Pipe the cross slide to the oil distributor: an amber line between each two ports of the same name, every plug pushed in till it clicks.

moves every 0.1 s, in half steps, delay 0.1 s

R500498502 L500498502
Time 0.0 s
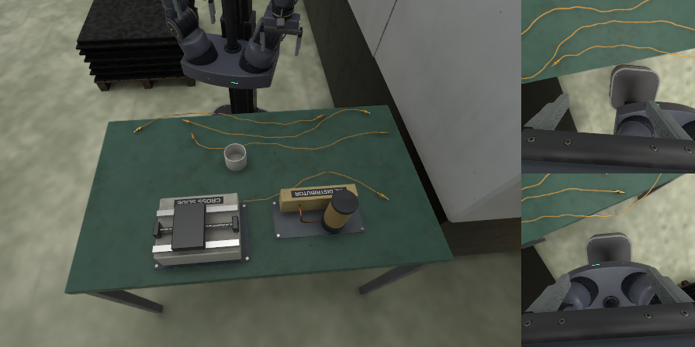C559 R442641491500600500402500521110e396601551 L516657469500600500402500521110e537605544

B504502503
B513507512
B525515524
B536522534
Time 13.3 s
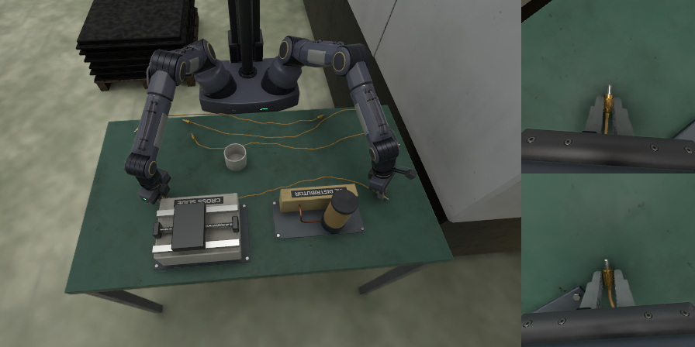C559 R411731358500600500537500593012e428641428 L611730362528594479439500421012e571645443

hold
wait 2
R500490502 L498490502
R500480502 L498480502
R500464502500498500500 L498464502
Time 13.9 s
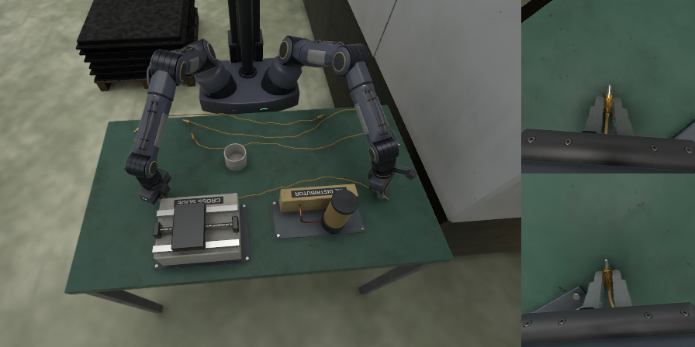C559 R410730358500600500537500593012e428640428 L611729362528594479439500421012e571644444

R500456504500496500500 L496454504500502500500
R501454506500490500500 L489454507500506500500
R503458506500482500500 L481458508500508500500
R505470506500474500500 L473470510500510500500
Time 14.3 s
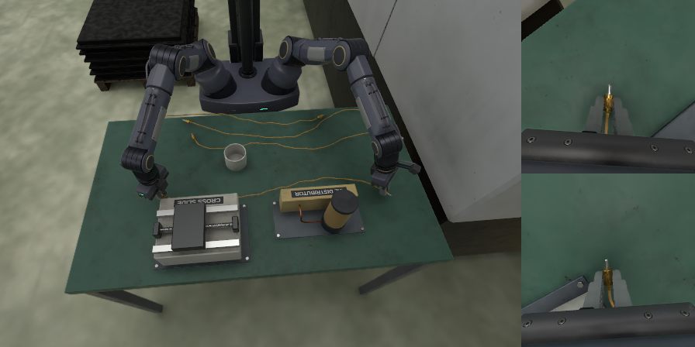C559 R411721358500600500532500595012e427636431 L609721362527594478437500423012e570639447

R507480507500466500500 L467478511500512500500
R507486511500464500500 L465486515500514500500
R509488511500462500500 L463488515500516500500
R507488511500462500500 L463488515500516500500
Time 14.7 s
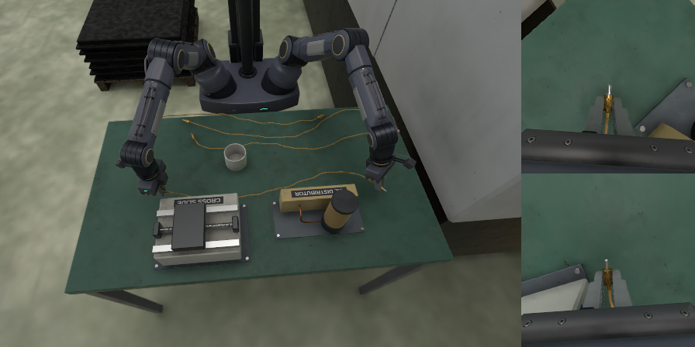C559 R412718360500600500508500600012e427633433 L602717365525594476430500429012e569633451

R507488509500462500500 L463488515500514502500
R507488511500464500500 L463488513500514502500
R509486511500464500500 L463486513500516500500
R507486509500464500500 L465488515500516500500
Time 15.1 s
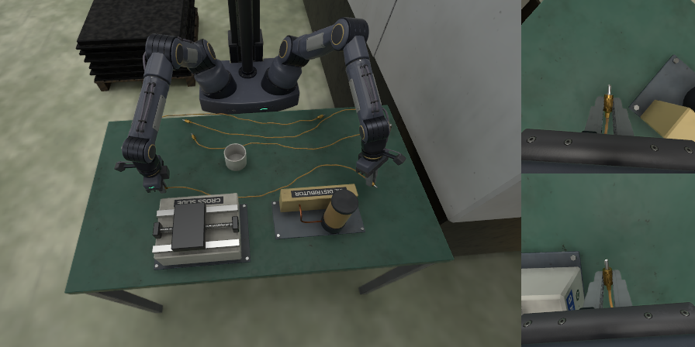C559 R414715361500600500480500598012e426631435 L594714367521594473422500437012e567628455

R507488509500462500500 L465488515500514500500
R507488511500462500500 L463488515500514500500
R507488511500462500500 L463488513500514500500
R509490509500462498500 L463488515500516500500
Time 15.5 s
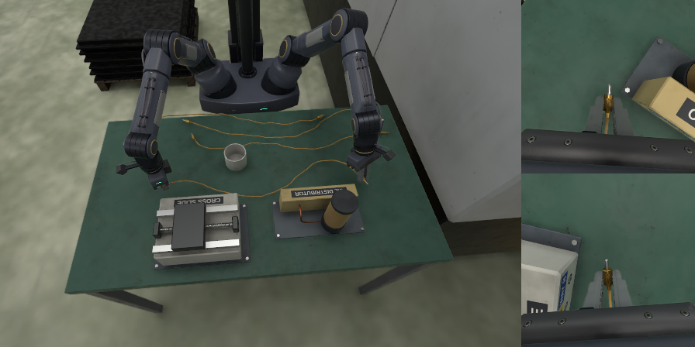C559 R416713363500600500454500589012e425628437 L587712370519594471416500446012e566624458

R507490509500464500500 L463490515500516500500
R507492511500464500500 L463492515500516500500
R509492511500462500500 L463494515500514500500
R507494511500462500500 L463494515500514500500
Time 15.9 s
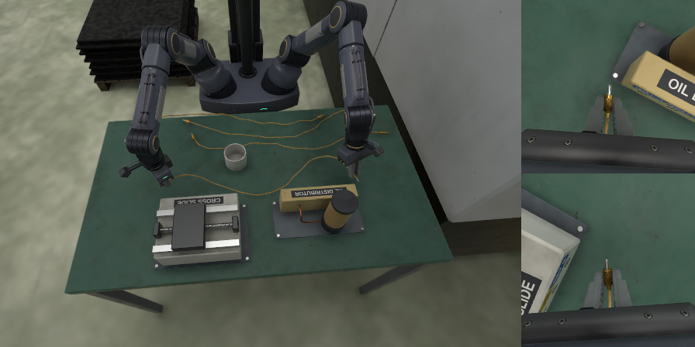C559 R418711365500600500431500573012e423627439 L579711373515594469410500457012e565621462

R507494509500462500500 L463492515500516500500
R507494509500464500500 L461494515500516502500
R509496511500462500500 L461494515500514502500
R509496511500464500500 L463494515500514500500
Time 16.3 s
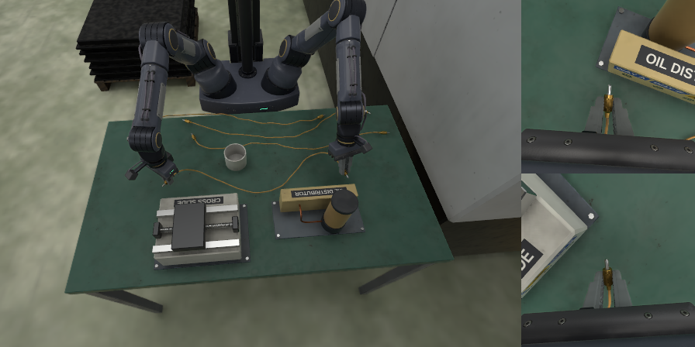C559 R419710366500600500414500551012e422625441 L571710375511594467406500467012e564618465

R509494509500462500500 L463494515500516500500
R509494509500462500500 L463494515500516500500
R507494511500462500500 L463494515500514500500
R507496511500464500500 L463496515500514500500
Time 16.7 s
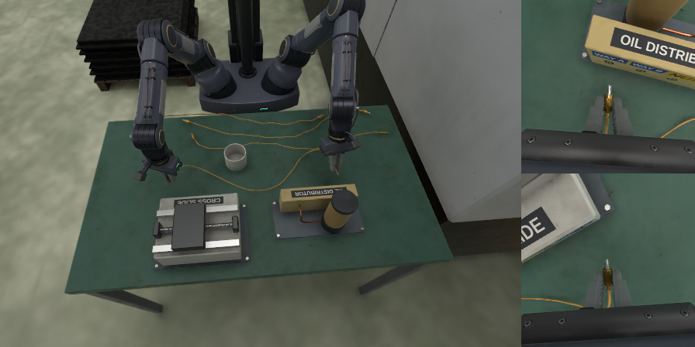C559 R421709368500600500403500525012e421624442 L563709378508594466403500477012e563616467

R507496511500464500500 L463494515500516500500
R507494509500466500500 L467494513500514500500
R505494508500472500500 L471496514500510500500
R505496506500480500500 L479496510500508500500
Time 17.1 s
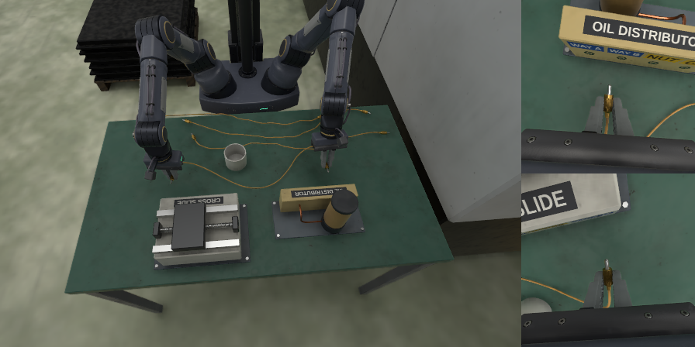C559 R423709369500600500400500499012e420623444 L555708381504594466401500488012e563615469

R504498504500488500500 L487496507500506500500
R502498502500494500500 L494498503
hold
hold
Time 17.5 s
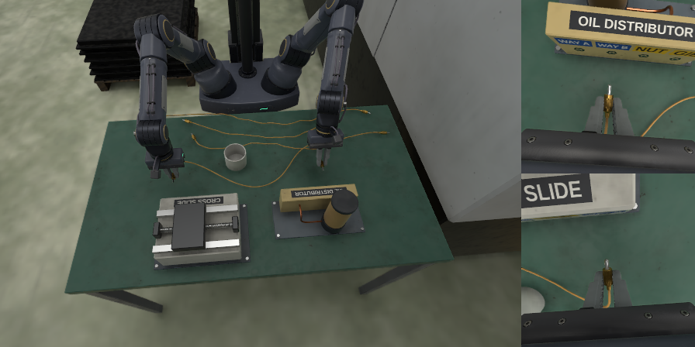C559 R423708370500600500400500491012e419623444 L553708382503594466400500491012e563614470

hold
hold
hold
L502498502
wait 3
R500504500 L500504498
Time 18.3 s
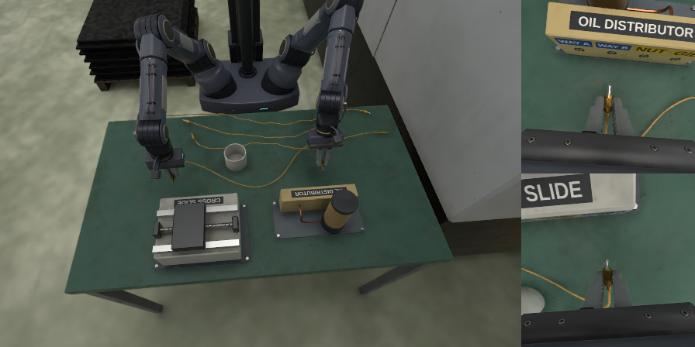C559 R423709370500600500400500491012e419623444 L553708381503594466400500491012e563614470

R501508494 L501510492
R501516484 L501518484
R502524478 L502524476
R502532472498500500500 L503532470
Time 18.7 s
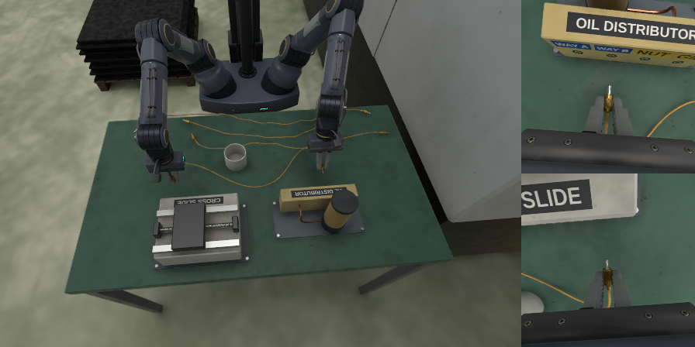C559 R423712367500600501400500491012e420626440 L553711378503594466400500491012e562617465

R501534470498502500500 L503536466498502500500
R500532472 L503532468
R502528476 L502528474
R504520482 L502520482
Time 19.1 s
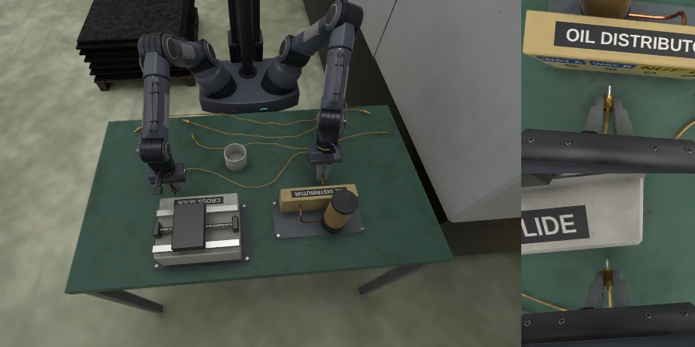C559 R424719360500600500400500492012e421633434 L554719371503594465400500492012e562622458

R501512490 L501510490
R500504496 L500504496
hold
hold
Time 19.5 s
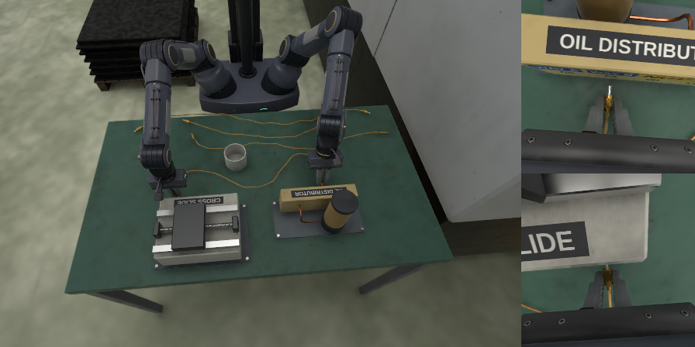C559 R424721359500600500400500492012e422635433 L554720369503594465400500492012e562624456

hold
R500498500 L500498500
R500498496 L500496496502500500500
R501498492 L501496492
R501498492500500498500 L501496490
R501496490 L501498490
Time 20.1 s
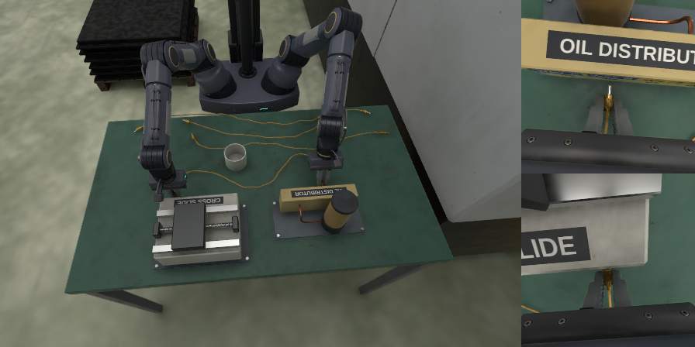C559 R424721357500600500400500492012e422637432 L554720367503594466400500492012e562625455

R501498490 L499498492
R501500490 L501498490
R501498490498500500500 L501498490498502502500
R501496488496500500500 L501498490
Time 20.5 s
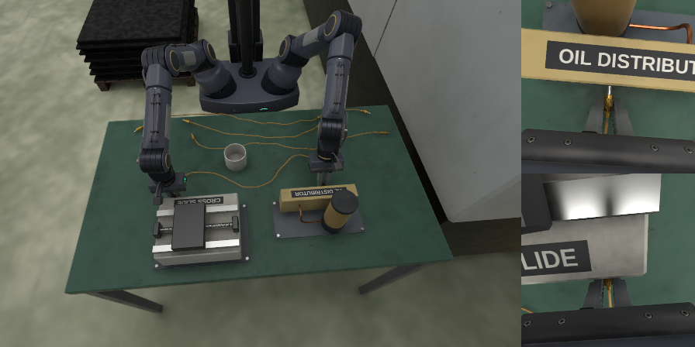C559 R424721355501600500400501492012e422639430 L554720365503594466400500492012e562626453

R501498486 L501498488496500500500
R502498482494500499500 L501498484
R501498484 L501498486496500500500
R502498480494500501500 L502498482
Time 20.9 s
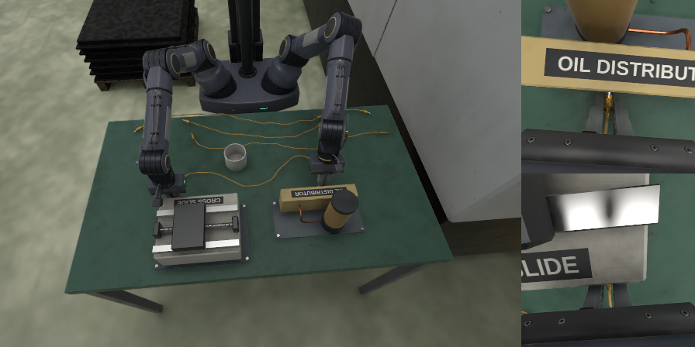C559 R424721353501600500400501492012e423641429 L554720364503594465400500492012e562627452

R502498478 L502498478494500499500
R502498474492500499500 L502498478
R502498476 L502498478492500499500
R502498472490502499500 L502498474
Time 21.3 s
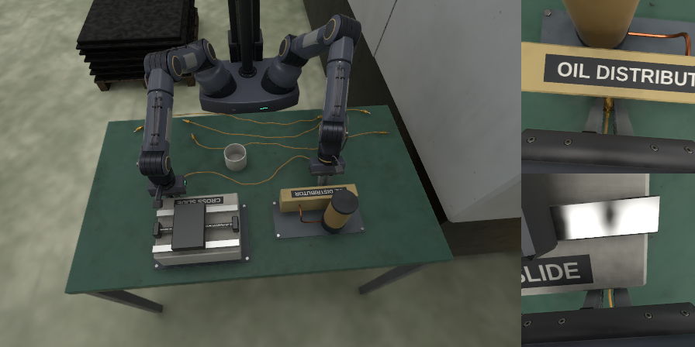C559 R424721352501600500400501492012e423643427 L555720363503594465400500492012e562629451

R503498466 L503498468
R503498462 L503498464490500501500
R504498458486500499500 L504500458
R501506492500500500500 L501504492500500500500 B500500500
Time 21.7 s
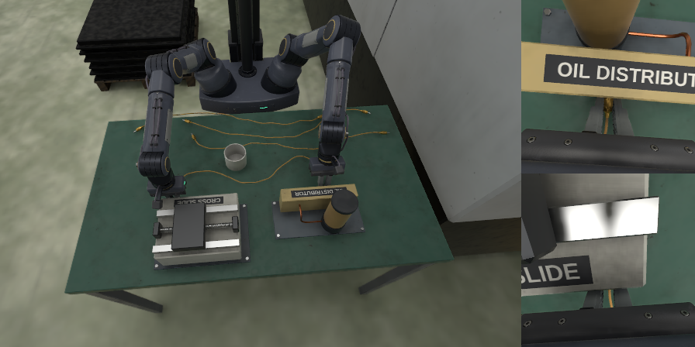C559 R424721352501600500400501492012e424645426 L555720363502594466400499492012e562630450

hold
L501506494
hold
hold
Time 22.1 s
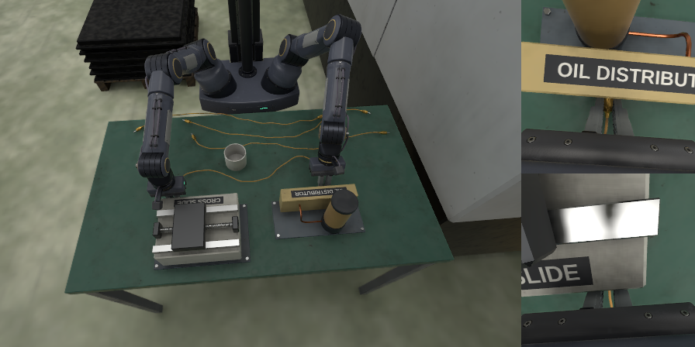C559 R424721352501600501400501492012e424644427 L555720363502594466400500492012e562628451

hold
R501504492
hold
hold
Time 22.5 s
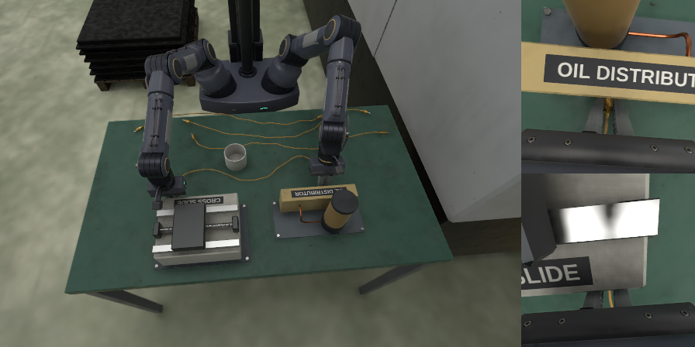C559 R424721352501600501400501492012e423644427 L555720363502594466400500492012e562629451

R500504498 L500506498
R499506506 L500506504
R499506510 L499504506
hold
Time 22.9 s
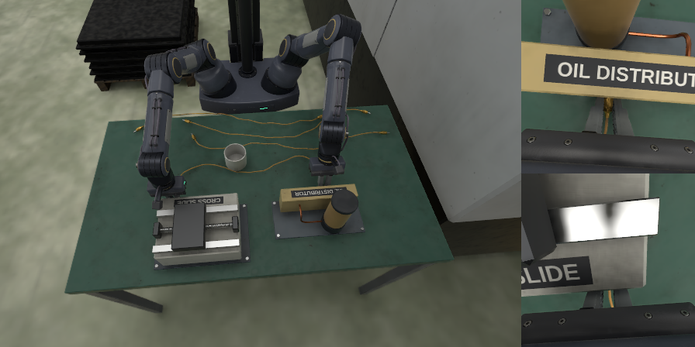C559 R424721352501600500400501492012e423642428 L555720363502594465400500492012e562628452

L499504506
hold
R499504508504500500516 L499504506502500500516
hold
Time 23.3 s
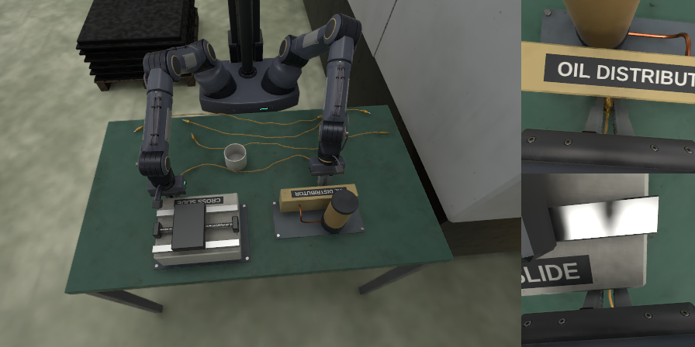C559 R424721352501600499400501492012e423641428 L555720363503594465400500492012e562627452

R499502506502500500500 L499502506
R500502504
hold
hold
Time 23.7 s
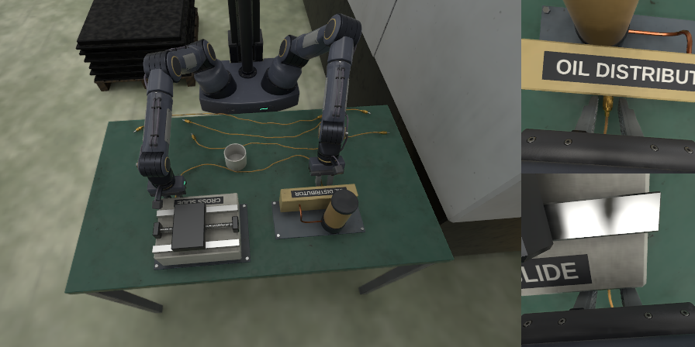C559 R424722353501600501400501492028e423642428 L554721363502594466400500492028e562628452

hold
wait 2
R499490508 L499490506
R499480514 L499482514
R498470522500504500500 L502470524500498500500
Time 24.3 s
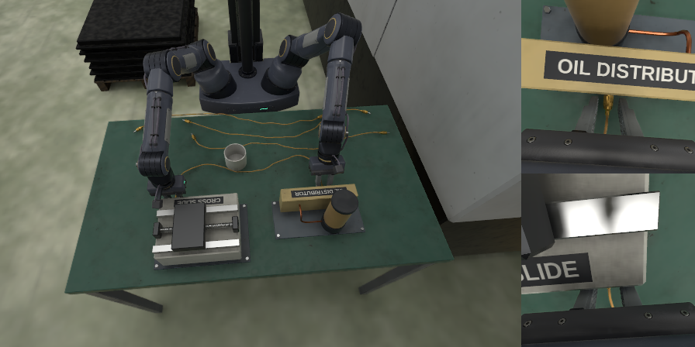C559 R424720354501600501400501492028e423640429 L554719364502594466400500492028e562626453

R499466530498508500500 L505464531500496500500
R501468536498516500500 L513468533500492500500
R501474538498522500500 L521476536500488500500
R501484536496530500500 L529486537500484500500
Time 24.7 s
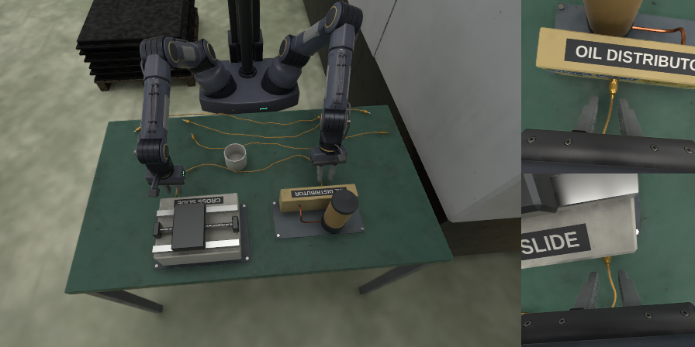C559 R424714360501600499400501503028e422631436 L557713371504594466401500486028e562621460

R501494534494536501500 L535494535500480500500
R503498532496538502500 L535500533500480500500
R503500534496538502500 L535500533500480500500
R503500534496538502500 L535498533500480500500
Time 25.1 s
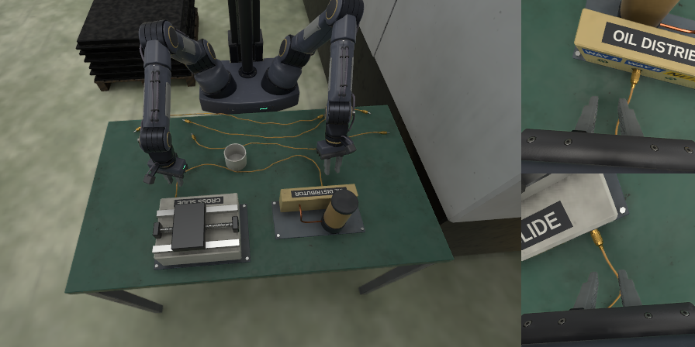C559 R425713367499600496404500530028e423624442 L564712378509594467404500472028e563617465

R501498534494538501500 L537498533500478500500
R501498532496538502500 L535500533500480500500
R501498534496538502500 L535500533500480500500
R501500534496538504500 L537500533500480498500
